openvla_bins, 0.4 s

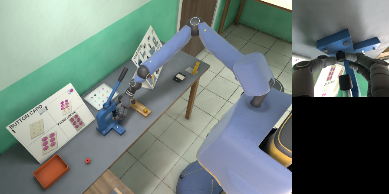R -212 125 1436, -56 78 26, 43 55 -72, 26, tips 0 -21 159, 15 21 161, -15 34 169. Camera 1238, -3 -63 -78

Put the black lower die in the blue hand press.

128 132 134 128 128 128 18 128 128 128 128 128 128 128 128 128
